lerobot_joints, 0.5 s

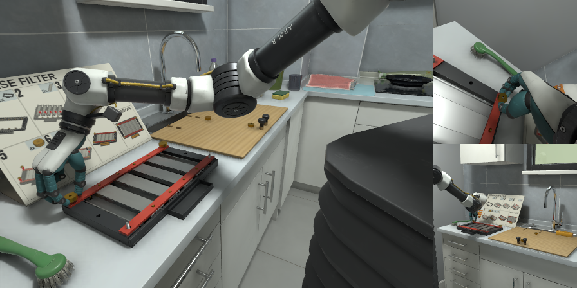R joints 19 47 80 70 -73 -44, 482 -472 45, -1 0 -100, 82 57 -1, 17, tips 14 32 124, 24 65 125, 6 64 125, -10 40 63, -21 40 57. Torso joints 356. Base. Camera 359 48 359, -36 -83 -43, -91 40 -2
{"j1.pos": 18.7, "j2.pos": 46.8, "j3.pos": 79.7, "j4.pos": 69.7, "j5.pos": -73.1, "j6.pos": -44.1, "grip.pos": 17, "thumb_x.pos": 14.2, "thumb_y.pos": 32.3, "thumb_z.pos": 123.7, "index_x.pos": 24.0, "index_y.pos": 64.5, "index_z.pos": 125.3, "middle_x.pos": 6.4, "middle_y.pos": 63.7, "middle_z.pos": 125.3, "ring_x.pos": -9.8, "ring_y.pos": 40.1, "ring_z.pos": 63.5, "little_x.pos": -21.3, "little_y.pos": 39.6, "little_z.pos": 56.9, "t1.pos": 356.4, "forward.pos": 0.0, "left.pos": 0.0, "turn_left.pos": 0.0}

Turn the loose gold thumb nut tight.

{"j1.pos": 6.9, "j2.pos": 40.3, "j3.pos": 96.4, "j4.pos": 27.9, "j5.pos": -65.1, "j6.pos": 21.8, "grip.pos": 2, "thumb_x.pos": 17.3, "thumb_y.pos": 50.1, "thumb_z.pos": 118.0, "index_x.pos": 22.1, "index_y.pos": 53.5, "index_z.pos": 122.3, "middle_x.pos": 5.4, "middle_y.pos": 52.7, "middle_z.pos": 121.3, "ring_x.pos": -9.7, "ring_y.pos": 40.1, "ring_z.pos": 58.1, "little_x.pos": -20.8, "little_y.pos": 40.4, "little_z.pos": 53.1, "t1.pos": 356.5, "forward.pos": 0.0, "left.pos": 0.0, "turn_left.pos": 0.0}
